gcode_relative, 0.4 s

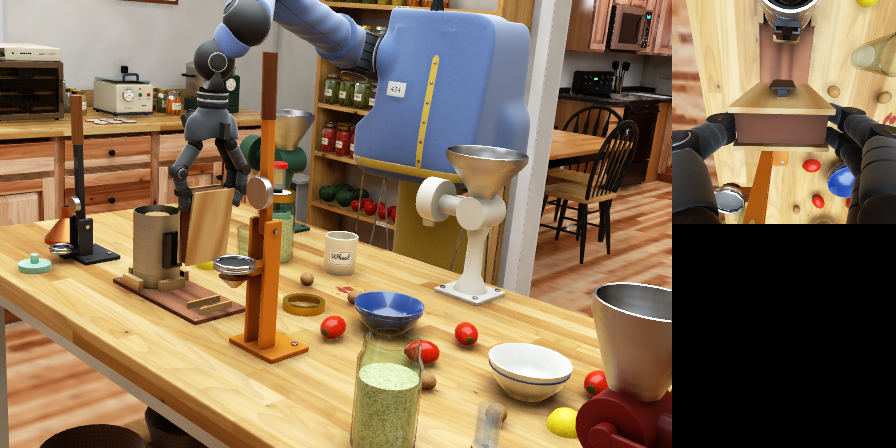R 995 30 235, 1 0 -100, -99 17 -1, 88, tips 0 -57 176, 15 51 178, -15 56 178. Base. Camera 2101 1064 591, -81 -53 -25, -57 82 8

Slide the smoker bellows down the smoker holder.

G91 G1 X-10.4 Y-53.2 Z9.2 A0.0 B0.0 C0.0 S73.1
